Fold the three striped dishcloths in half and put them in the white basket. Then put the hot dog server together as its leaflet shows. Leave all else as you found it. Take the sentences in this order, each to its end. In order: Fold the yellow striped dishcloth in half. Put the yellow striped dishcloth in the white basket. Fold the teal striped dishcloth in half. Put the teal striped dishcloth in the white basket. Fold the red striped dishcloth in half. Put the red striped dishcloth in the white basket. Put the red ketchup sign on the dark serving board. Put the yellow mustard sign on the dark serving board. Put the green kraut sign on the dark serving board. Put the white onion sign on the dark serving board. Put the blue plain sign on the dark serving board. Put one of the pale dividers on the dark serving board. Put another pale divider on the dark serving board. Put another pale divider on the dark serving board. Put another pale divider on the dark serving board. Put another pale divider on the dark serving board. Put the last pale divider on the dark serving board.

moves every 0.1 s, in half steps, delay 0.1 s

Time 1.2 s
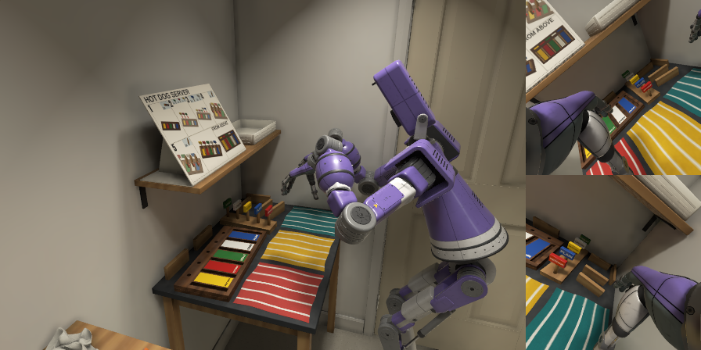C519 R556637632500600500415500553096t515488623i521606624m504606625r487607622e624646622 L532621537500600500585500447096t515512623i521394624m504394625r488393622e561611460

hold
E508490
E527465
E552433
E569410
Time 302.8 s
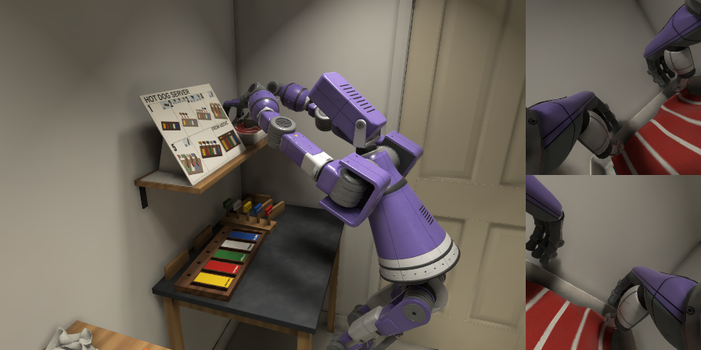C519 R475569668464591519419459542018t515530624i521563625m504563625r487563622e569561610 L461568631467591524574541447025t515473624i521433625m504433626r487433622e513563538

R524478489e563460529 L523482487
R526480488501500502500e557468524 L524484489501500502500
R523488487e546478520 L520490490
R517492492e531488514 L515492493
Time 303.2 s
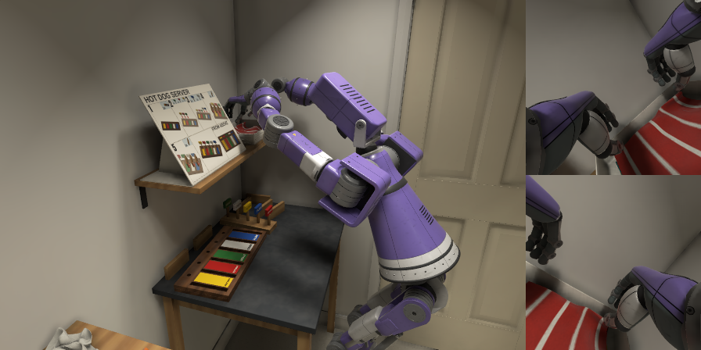C519 R480565665463591520419458542018t515530624i521563625m504563625r487563622e581554615 L466565628465591524574542448025t515473624i521433625m504433626r487433622e510561534

R512494496e520494510 L509494495
Re508498504
hold
hold
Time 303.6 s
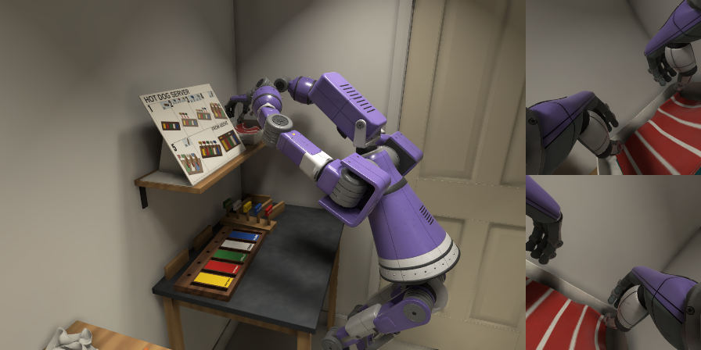C519 R481564665463591519419458542018t515530624i521563625m504563625r487563622e584553617 L468564628465591524574542448025t515473624i521433625m504433626r487433622e510560534

B498500500
B489500500
B476500500
L508496494 B461500499
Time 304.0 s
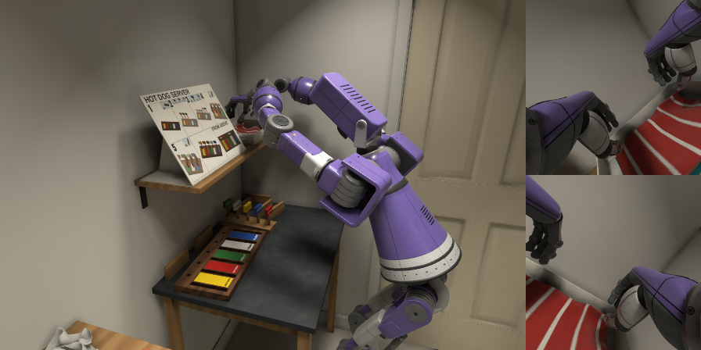C519 R484565663464591519419459542018t515530624i521563625m504563625r487563622e587553614 L470565626466591524574542448025t515473624i521433625m504433626r487433622e513560531

B450500499
B443500499
B442500500
B446500500
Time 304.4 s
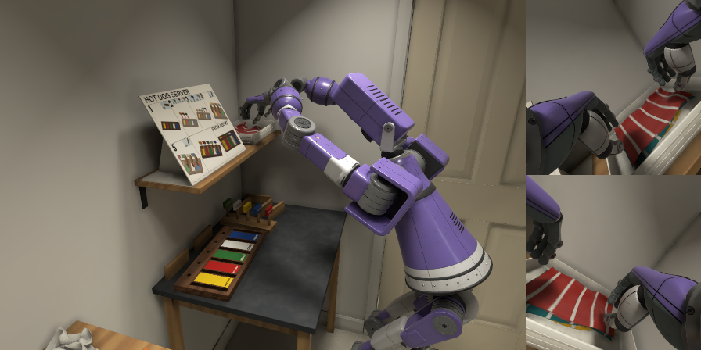C519 R504563648463591519419458542018t515530624i521563625m504563625r487563622e606553599 L491564611465591525574542448025t515473624i521433625m504433626r487433622e532560516

B452500499
B463500499
B477500500
hold
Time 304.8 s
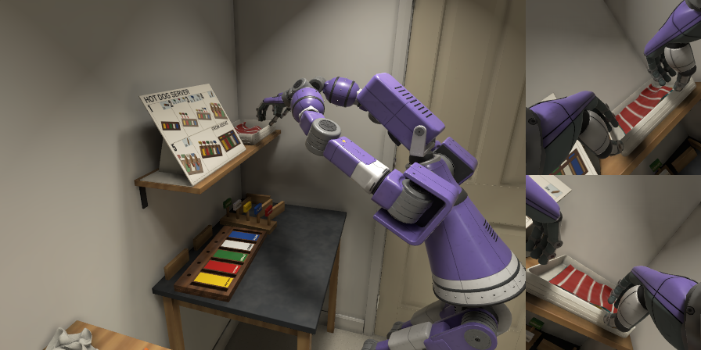C519 R519563637463591520420458542018t515530624i521563625m504563625r487563622e619553589 L505563600465590525574543448025t515473624i521433625m504433626r487433622e545560506

hold
hold
hold
hold
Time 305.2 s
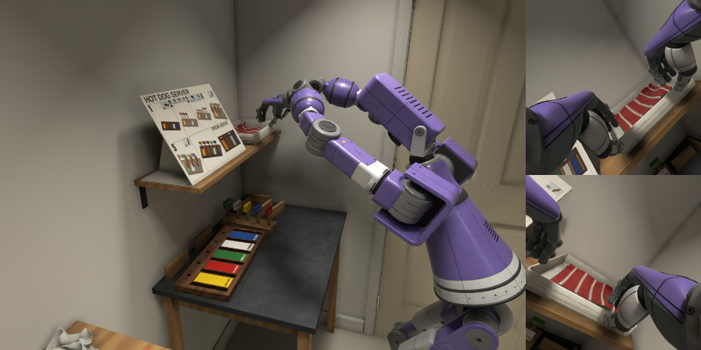C519 R517564638463591519419459542018t515530624i521563625m504563625r487563622e619553589 L503564601466591524574542447025t515473624i521433625m504433626r487433622e545560506

hold
hold
hold
hold
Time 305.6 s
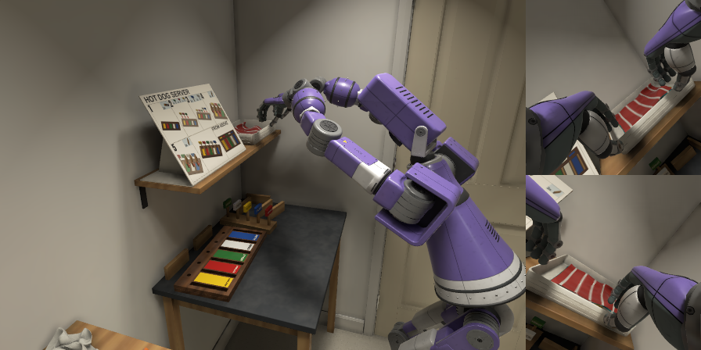C519 R517564638463591519419458542018t515530624i521563625m504563625r487563622e619553589 L503564601466591524574542447025t515473624i521433625m504433626r487433622e545560506

hold
hold
Re501510507
Re498520514
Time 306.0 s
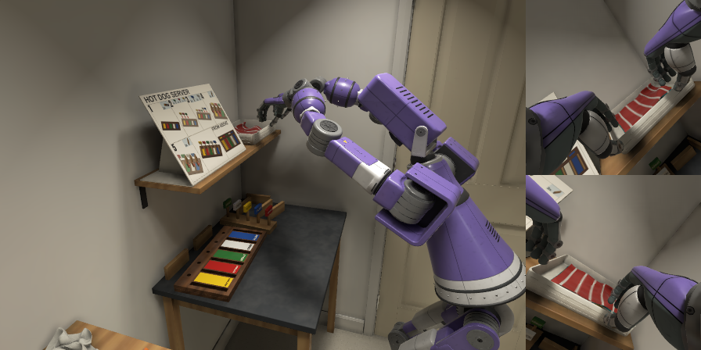C519 R517564638463591520419458542018t515530624i521563625m504563625r487563622e619554590 L503564601466591525574542448025t515473624i521433625m504433626r487433622e545560506

Re497524515
Re495526514
R500500500e494526512
Re493526511
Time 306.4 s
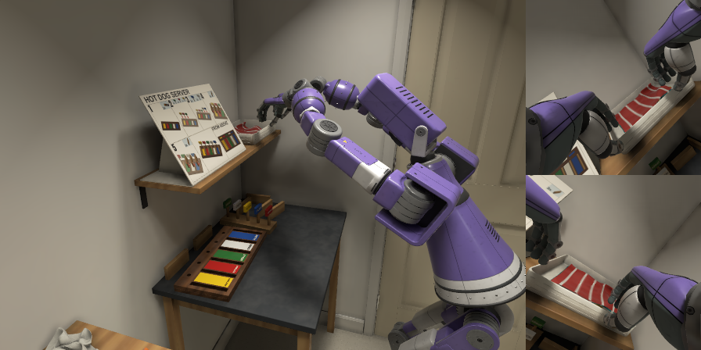C519 R517564638463591519419458542018t515530624i521563625m504563625r487563622e618559593 L503564601466591524574542448025t515473624i521433625m504433626r487433622e545560506

Re489526509
Re488526507
Re488526504
Re487526503
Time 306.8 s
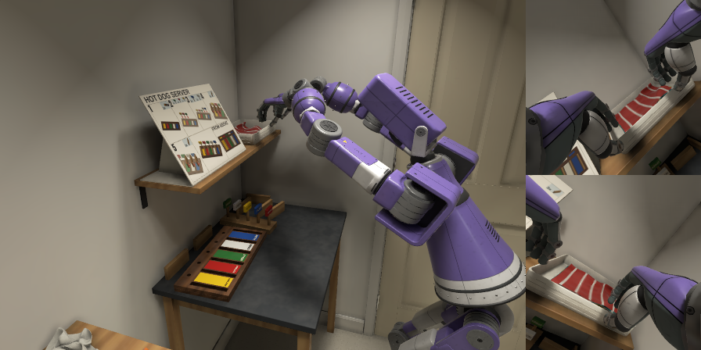C519 R517564638463591519419458542018t515530624i521563625m504563625r487563622e616565594 L503564601466591525574542448025t515473624i521433625m504433626r487433622e545560506

Re486526501
Re484524499
Re480524498
Re481526495
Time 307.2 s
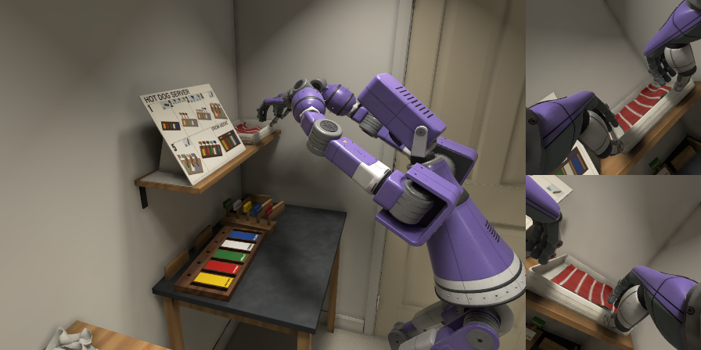C519 R517564638463591519419458542018t515530624i521563625m504563625r487563622e612570594 L504564601466591525574542447025t515473624i521433625m504433626r487433622e545560506

Re477522493
Re477522490
Re477516490
Re479514489
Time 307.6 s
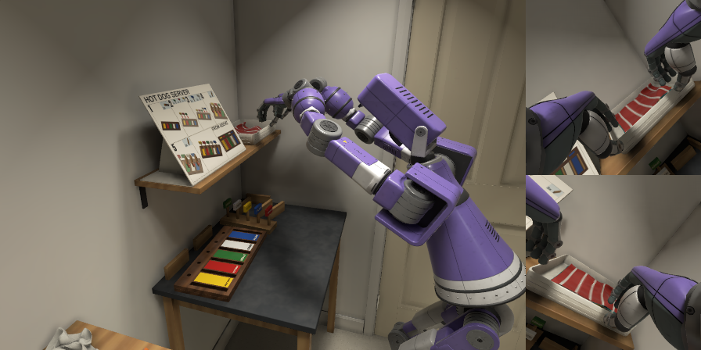C519 R517564638463591519419458542018t515530624i521563625m504563625r487563622e608575592 L503564601466591525574542448025t515473624i521433625m504433626r487433622e545560506

Re476516486
Re475514484
Re475512481 Le498502501
hold
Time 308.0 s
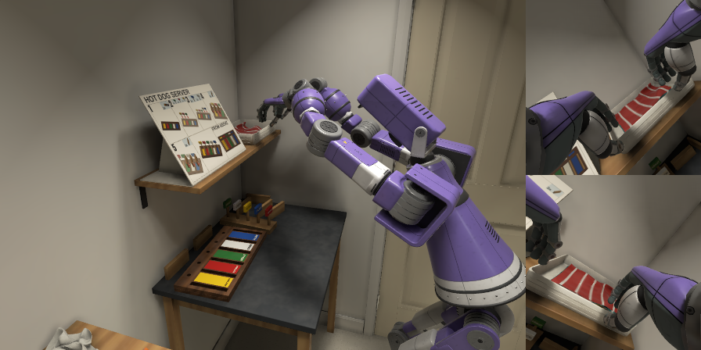C519 R517564638463591519419458542018t515530624i521563625m504563625r487563622e603578589 L503564601466591525574542448025t515473624i521433625m504433626r487433622e545561506

hold
hold
hold
hold
R509504493500504500500t500496500i500504500m500504500r500504500 L509504488500502500500
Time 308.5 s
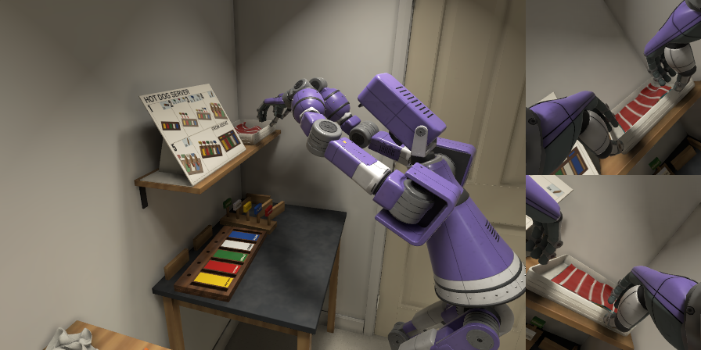C519 R517564638463591520419458542018t515530624i521563625m504563625r487563622e602578588 L503564601466591524574542447025t515473624i521433625m504433626r487433622e545561506

R522510486500508500500t500491500i500510500m500510500r500510500 L519508475
R535518480500510500500t500486500i500514500m500515500r500514500 L528514461499504498500e461500450
R543520474499512498500t500483500i500516500m500517500r500516500 L535520450499506498500e456500440
R546526472499514498500t500482500i500517500m500517500r500517500 L538526445499508498500e455506436
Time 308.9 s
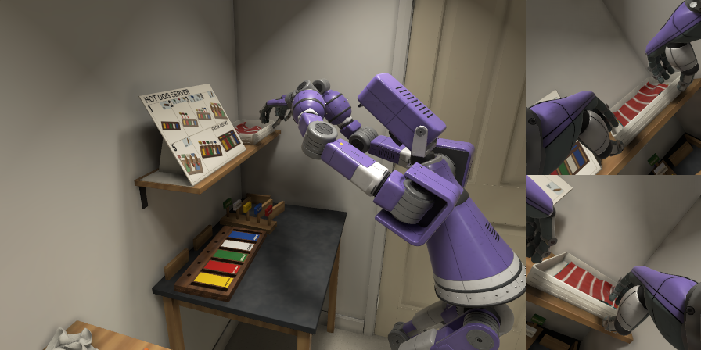C519 R522566635464591522422458546036t515522624i521572625m504573625r487573622e603586591 L507566596466591525573542446025t515473624i521433625m504433626r487433622e539561500

R543530471499516498500t500486500i500513500m500512500r500513500e509558508 L534530446498510497500
R538536478498514497500e508552504 L526534449498510497500
R531536481498512497500t500497500 L519538452498508497500
R528542483498512497500 L514544453498508497500
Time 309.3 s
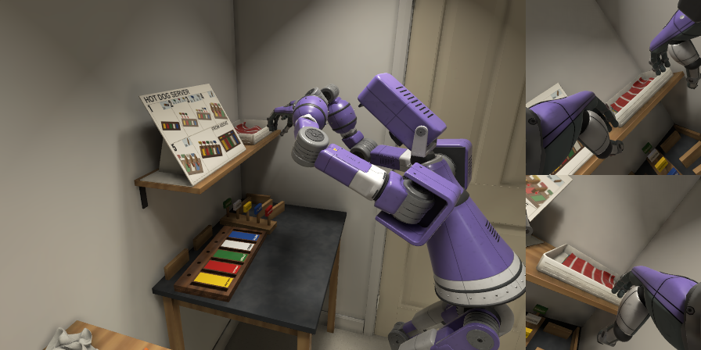C519 R532573629467591525427459555072t515503624i521590625m504590625r487591622e606602594 L515573583469591527569541441025t515473624i521433625m504433626r487433622e529564484

R523546484495510496500 L513548455498510497500
R520550487494508495500 L508552455498510497500
R519552488494508492500 L507558457498510497500
R519556488493508491500 L505564458498510497500
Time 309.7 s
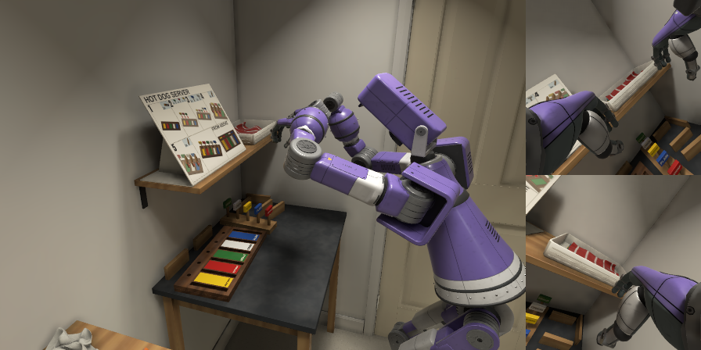C519 R537583626472593524431463562073t515503624i521590625m504590625r487591622e609611594 L517584573472592528565540436025t515473624i521433625m504433626r487433622e523571473

R516558488493508491500 L502564458498510497500e483530450
R514560489493508491500 L501564459498510497500
R514562489493508491500 L501568459498510497500
R513560490491508492500 L499568463496510498500
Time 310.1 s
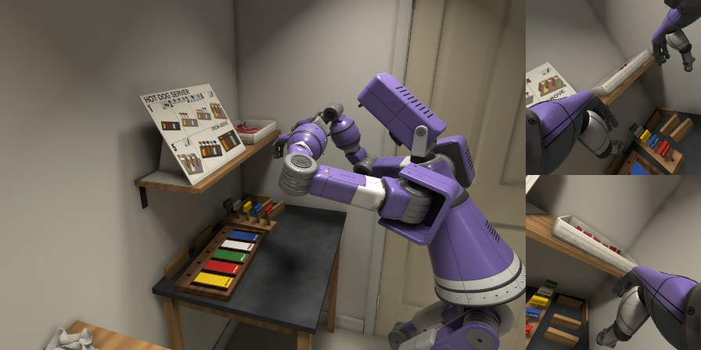C519 R541596623479596521433471568073t515503624i521590625m504590625r487591622e611619593 L518598564476593529561538430025t515473624i521433625m504433626r487433622e519579462

R514564492491508492500 L499570463496512498500
R514560492491508492500 L500568464498510497500
R514562492491508492500 L499568463498510497500e500530452
R514560492491508492500 L497568464496510498500
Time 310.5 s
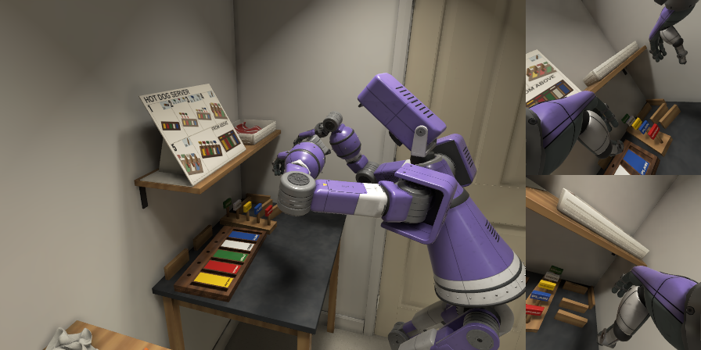C519 R544610621486598515435479574073t515503624i521590625m504590625r487591622e614627591 L518613556479594528556535425025t515473624i521433625m504433626r487433622e518587451

R516560495491510492500 L497566464497510500500
R518558501492510493500 L500564467498510497500
R522560506492510493500 L500564467498512497500
R526560510489510493500 L497566467496510498500
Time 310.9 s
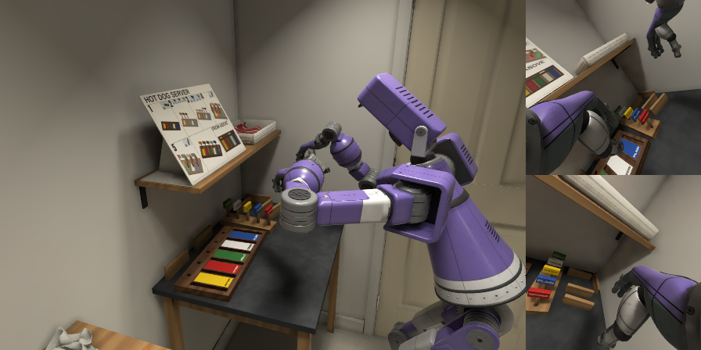C519 R548623620492599510440487579073t515503624i521590625m504590625r487591622e618634589 L518627549483594528550533420025t515473624i521433625m504433626r487433622e519594441

R527560515489510493500 L497566467496510498500
R528560519489510493500 L497566470496510498500e510516461
R530560522489510493500 L497568470496510498500
R532562525489512493500 L497568470496512498500
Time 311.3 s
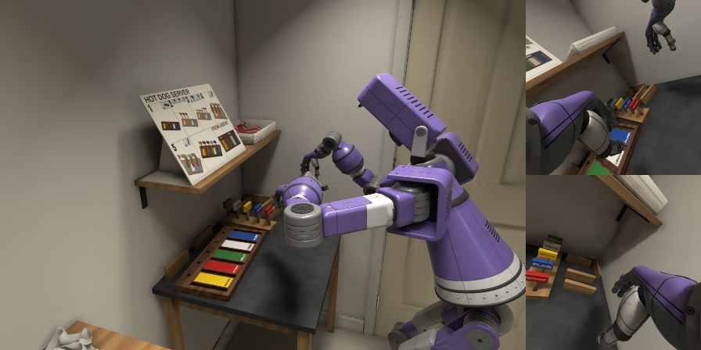C519 R555636623498600502446497584073t515503624i521590625m504590625r487591622e624640588 L518642541486595526544530415025t515473624i521433625m504433626r487433622e522599432

R531560527489512493500 L496564472496510498500
R528554526489510493500 L495560474496508498500
R523544523494508495500 L497550480498508497500
R519534518495506496500 L496538485499506498500
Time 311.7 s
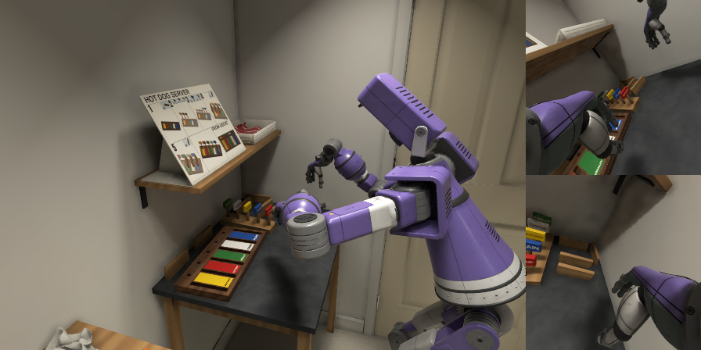C519 R561648629502600495453506588073t515503624i521590625m504590625r487591622e628643587 L517655536489596525538527411025t515473624i521433625m504433626r487433622e524603427

R514522512496504498500 L497524490499504498500
R506510505 L498512494
hold
hold
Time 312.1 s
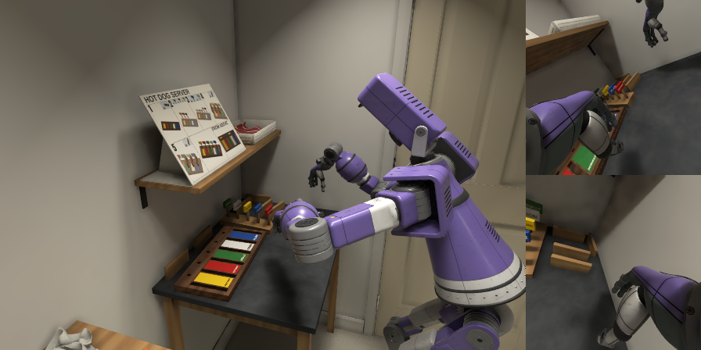C519 R564652631504600492455509589073t515503624i521590625m504590625r487591622e630644587 L517660534491597524536526410025t515473624i521433625m504433626r487433622e525604426

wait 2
B502500505
B506501518
R498502501 B512503535
B517504551
